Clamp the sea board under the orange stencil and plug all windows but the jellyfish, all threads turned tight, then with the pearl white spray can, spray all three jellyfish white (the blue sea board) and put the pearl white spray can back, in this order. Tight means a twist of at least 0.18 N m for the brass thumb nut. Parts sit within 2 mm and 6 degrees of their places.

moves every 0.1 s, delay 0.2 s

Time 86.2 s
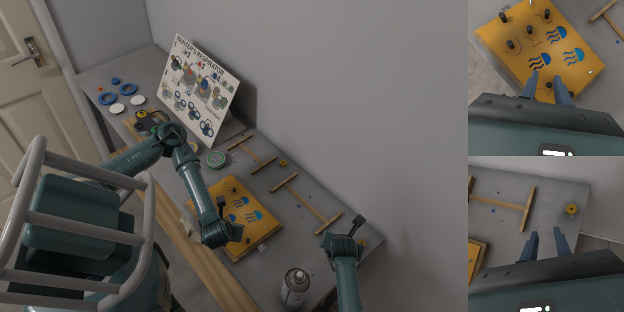C550 R583746370524582551590500457030e553685271 L499749384515582555597499474030e456682418

hold
hold
R508500501500498500516 L505499507500501500516
R517500503500495500500 L511498515
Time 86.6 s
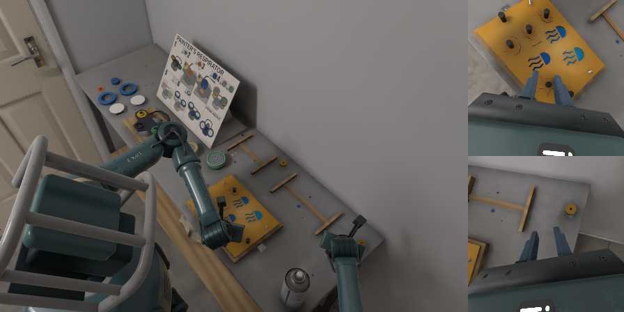C550 R583746370524582551591500457030e553685271 L499749384515582555597499474030e456682418

R529504504500491500500 L519497527501502500500
R537509505501488500500 L525497535502504499500
R535511505501489500500 L528497541502504499500
R526512504500491499500 L529497543501504499500
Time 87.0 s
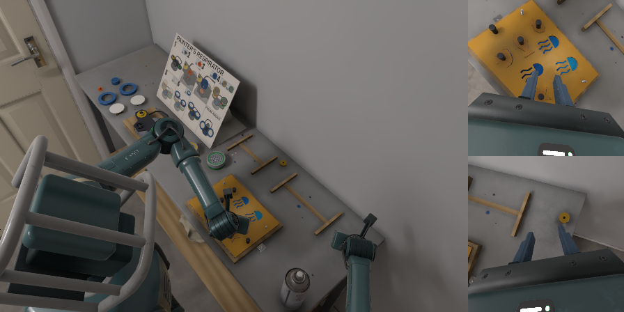C550 R594748372517582554595500469046e552688276 L506748394518581556596499471030e453680421

R514508502500495499500 L530498542501505499500e493494505
R506504500500498499500 L530499542502505499500e496493503
L530500542502505499500
L530501543502504499500
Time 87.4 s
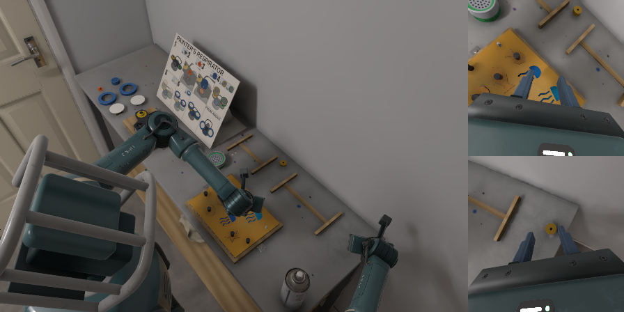C550 R601751373513582556597500477046e551692283 L520747413522580556593499464046e450677423

R500500500500500500500 L530502542502504499500
L530503541501505499500
L530503541501505499500
L530504541502505499500
